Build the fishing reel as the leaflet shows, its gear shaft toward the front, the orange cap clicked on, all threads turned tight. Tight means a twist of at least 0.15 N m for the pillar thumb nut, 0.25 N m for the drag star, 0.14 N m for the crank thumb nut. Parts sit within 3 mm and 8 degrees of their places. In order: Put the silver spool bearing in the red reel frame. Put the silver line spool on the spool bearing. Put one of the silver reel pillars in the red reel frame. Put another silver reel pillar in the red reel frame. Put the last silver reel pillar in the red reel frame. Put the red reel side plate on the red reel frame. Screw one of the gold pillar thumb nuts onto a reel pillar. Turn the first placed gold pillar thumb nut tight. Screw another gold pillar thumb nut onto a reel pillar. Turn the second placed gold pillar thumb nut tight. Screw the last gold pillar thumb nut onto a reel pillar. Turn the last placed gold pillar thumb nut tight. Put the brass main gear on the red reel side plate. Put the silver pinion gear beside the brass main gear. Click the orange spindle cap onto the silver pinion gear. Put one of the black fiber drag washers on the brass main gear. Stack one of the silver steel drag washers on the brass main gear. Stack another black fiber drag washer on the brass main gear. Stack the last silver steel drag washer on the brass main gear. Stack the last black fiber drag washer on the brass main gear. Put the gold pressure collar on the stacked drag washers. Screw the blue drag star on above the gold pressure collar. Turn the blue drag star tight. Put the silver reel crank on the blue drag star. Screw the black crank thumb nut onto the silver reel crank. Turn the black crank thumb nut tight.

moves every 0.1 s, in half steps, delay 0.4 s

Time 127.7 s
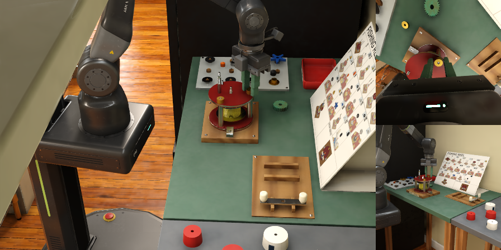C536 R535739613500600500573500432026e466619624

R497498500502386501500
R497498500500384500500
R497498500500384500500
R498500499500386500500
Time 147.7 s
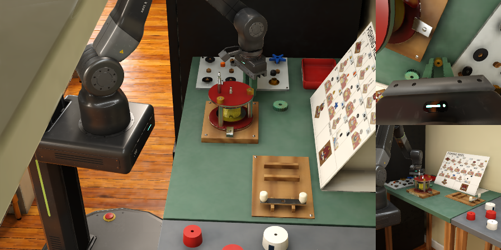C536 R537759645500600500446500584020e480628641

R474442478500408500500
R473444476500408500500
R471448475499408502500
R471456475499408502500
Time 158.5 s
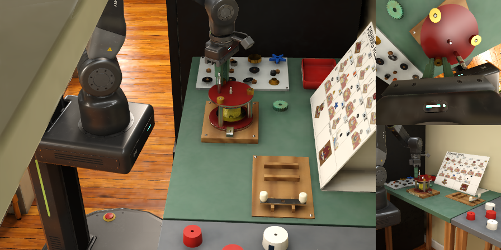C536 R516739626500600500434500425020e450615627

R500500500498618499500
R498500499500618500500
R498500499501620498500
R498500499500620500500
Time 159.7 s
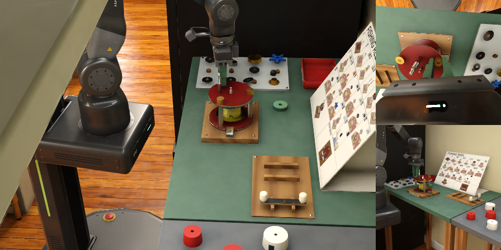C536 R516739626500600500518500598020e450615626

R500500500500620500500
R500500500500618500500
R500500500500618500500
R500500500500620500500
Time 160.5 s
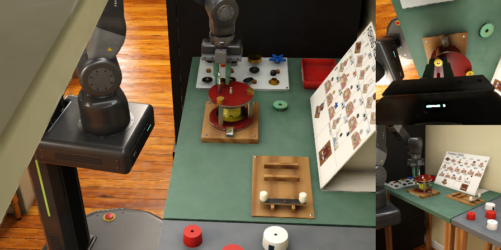C536 R516739626500600500594500465020e450615627

hold
R500500500500504500500
hold
hold
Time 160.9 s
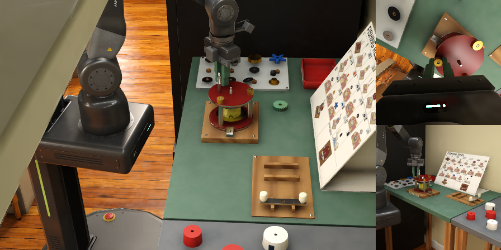C536 R516739626500600500546500411020e450615627

R500498500500500500510
R500498500500500500507
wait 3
R498500499
R498500499500492500500
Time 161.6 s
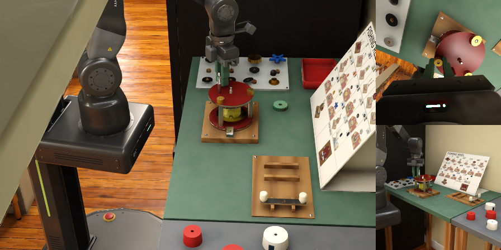C536 R516739626500600500544500410019e450615627

R498500499500452500500
R498500499500408500500
R498500499500386500500
R500500500500382500500
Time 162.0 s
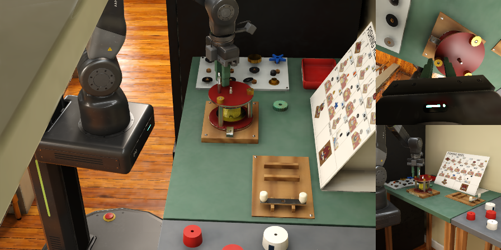C536 R516739626500600500545500411026e450615627

R499500502502380501500
R497498500502380501500
R498498499500380500500
R498500499500380500500
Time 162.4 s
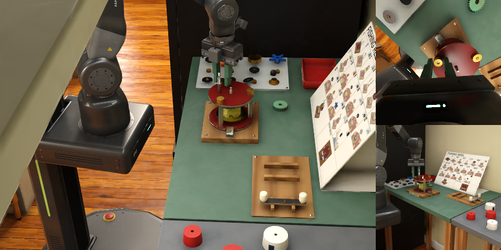C536 R516739626500600499590500457026e450615627

R500500500500382500500
R500500500500382500500
R498498499500380500500
R498498499500380500500
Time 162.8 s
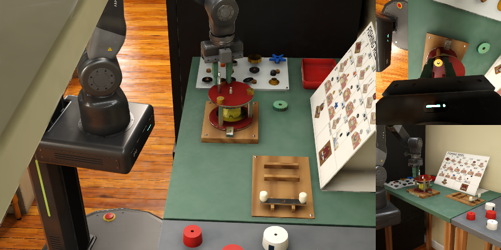C536 R516739626500600500591500542026e450615627

R498500499500382500500
R500500500499382502500
R498500499499380502500
R500500500500380500500
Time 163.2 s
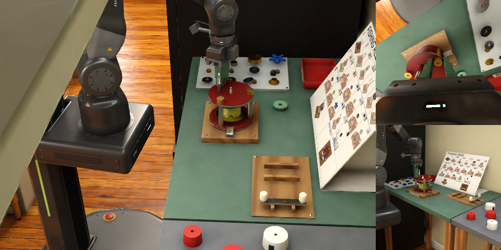C536 R516739626501600500525500597026e450615626

R498500499500380500500
R498498499500382500500
R498498499500382500500
R500500500500380500500
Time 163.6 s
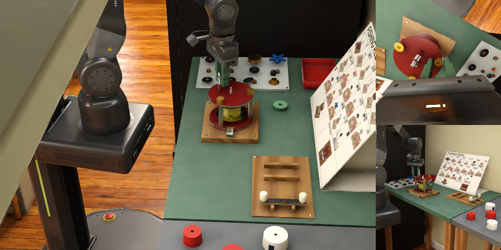C536 R516739626500600500442500582026e450615627

R500500500500380500500
R500500500500382500500
R498498499500382500500
R497498500500388500500
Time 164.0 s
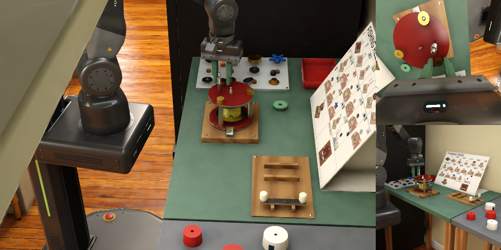C536 R516739626500600500400500508026e450615626

R497500500500428500500
hold
R500500500500496500500
hold
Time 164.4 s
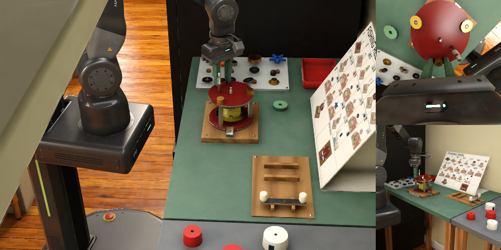C536 R516739626500600500430500429026e450615626

hold
R498498499500502500473
hold
R498500499500500500500
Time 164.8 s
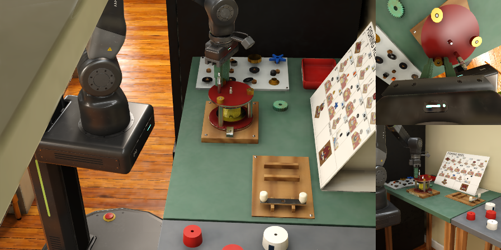C536 R516739626500600500447500415026e450615627

hold
hold
hold
R500498500500508500500
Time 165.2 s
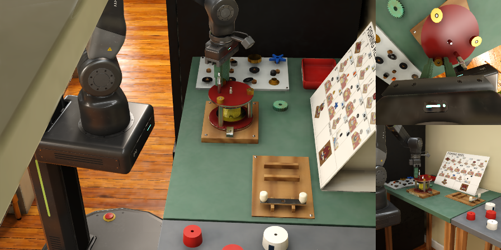C536 R516739626500600500446500416026e450615627

R500498500500548500500
R500500500500592500500
R500500500500614500500
R500500500500620500500
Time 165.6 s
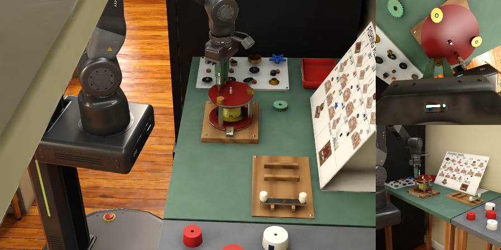C536 R516739626500600500444500417018e450615627

R500500500500620500500
R500498500500620500500
R500498500498618499500
R498500499498618499500
